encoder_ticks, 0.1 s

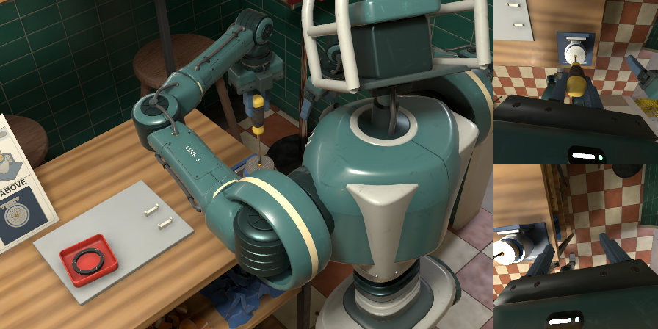R joints 38 61 -41 116 -120 88 38, 447 -300 190, 28 3 -96, 8 -100 0, 86. L joints 93 -2 -84 77 91 -97 -112, 434 -91 307, 1 0 -100, -20 -98 0, 29. Torso joints 485. Base. Camera -402 612 1172, 57 -45 -69, -66 -75 -5
2478,2744,1586,3372,688,3045,2475,86,3106,2026,1098,2930,3084,949,774,29,485,0,0,2048

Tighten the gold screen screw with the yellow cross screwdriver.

2478,2743,1586,3371,688,3045,2475,86,3098,2033,1108,2935,3077,949,527,0,484,0,0,2048
